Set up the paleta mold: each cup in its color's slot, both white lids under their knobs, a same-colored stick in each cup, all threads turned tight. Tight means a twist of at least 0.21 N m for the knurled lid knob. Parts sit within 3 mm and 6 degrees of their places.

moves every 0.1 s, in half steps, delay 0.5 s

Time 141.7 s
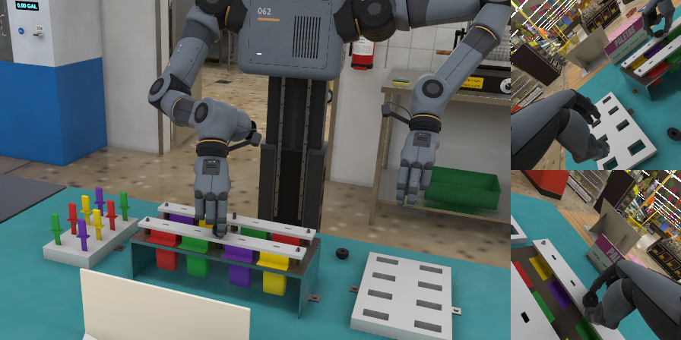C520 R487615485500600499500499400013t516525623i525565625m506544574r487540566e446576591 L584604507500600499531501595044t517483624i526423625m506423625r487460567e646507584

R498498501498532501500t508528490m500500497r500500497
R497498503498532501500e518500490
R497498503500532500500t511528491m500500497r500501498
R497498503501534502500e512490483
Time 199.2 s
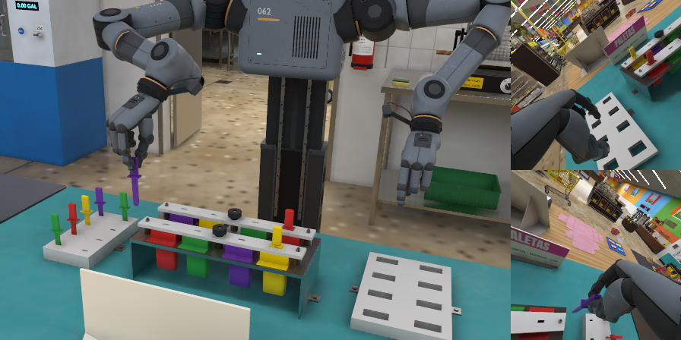C520 R452587495500600498430498429000t516537623i524555625m506545563r487542557e413536590 L584604507500600499531501595027t517483623i526424625m506457574r487460567e646508584

R599502473e575506449
R594506472496500501500e574502455
R588514475e573506463
R570526481497500500500e564512474
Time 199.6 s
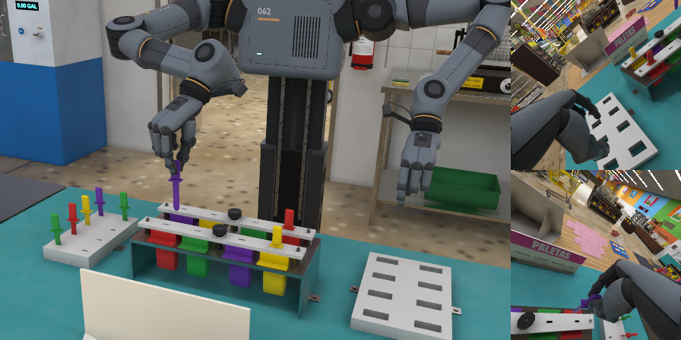C520 R471586489499600496430496429000t516537623i524555625m506545563r487542557e426539577 L584603507500600499531501595027t517483623i526424625m506457574r487460567e646508584

R551534487e549512484
R528532493497500500500
R509524498
R498514501
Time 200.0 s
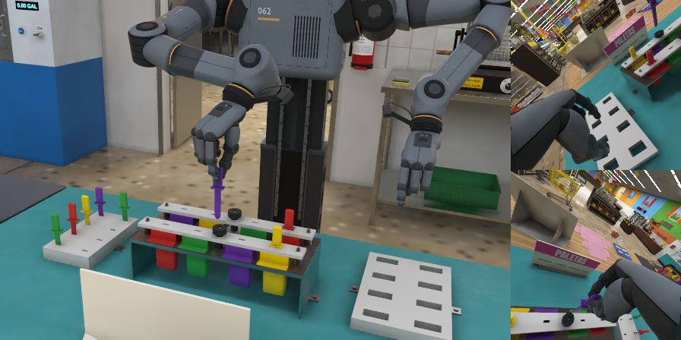C520 R491587483498600494429495430000t516537623i524555625m506545563r487542557e442540567 L584604507500600499531501595027t517483623i526424625m506457574r487460567e646508584

hold
hold
Rt504509497i499490496r500501499
hold
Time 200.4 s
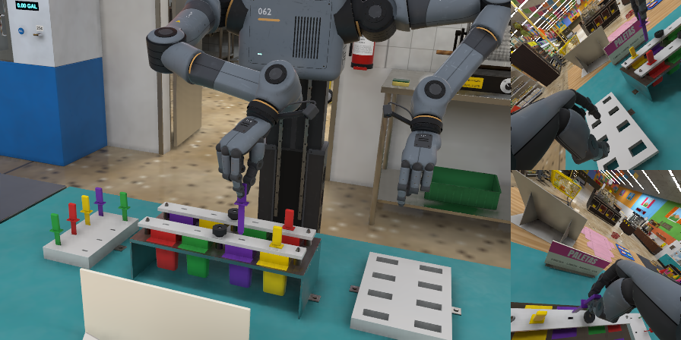C520 R499594481498600493429494430000t516537623i524555625m506545563r487542557e449543565 L584604507500600499531501595027t517483623i526424625m506457574r487460567e646508584

hold
hold
R501500502502502499500
R503502503503506500500
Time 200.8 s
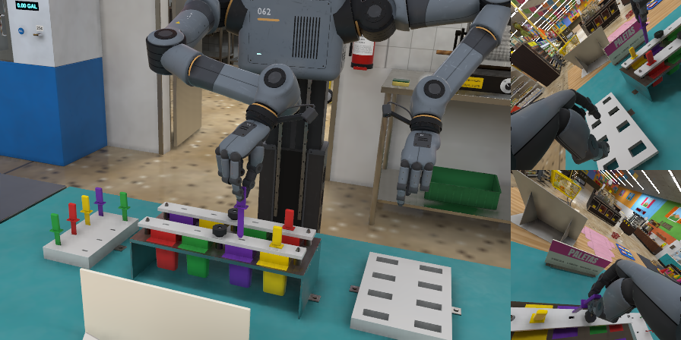C520 R499595482498600493429494430000t516537623i524555625m506545563r486543557e449543565 L584604507500600499531501595027t517483623i526424625m506457574r487460567e646508584

R504504505504508502500
R505506503506506501500
R504506505503504500500
R501506502
